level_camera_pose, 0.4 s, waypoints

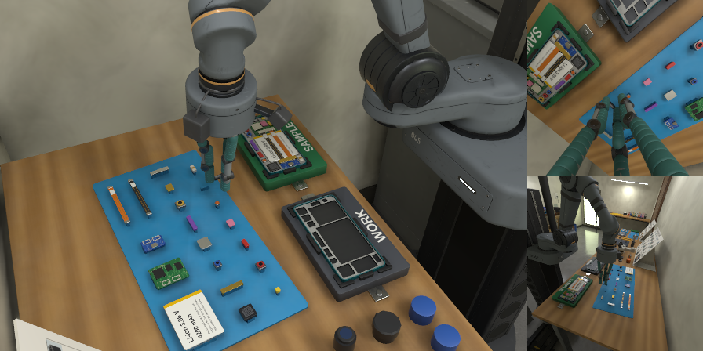R -71 597 652, -7 99 12, 48 13 -87, 20. Base. Camera 648, 0 67 74, 100 0 0
R482649413493599512548513413020 B500500500

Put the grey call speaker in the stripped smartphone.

R510647405495599512543514411017
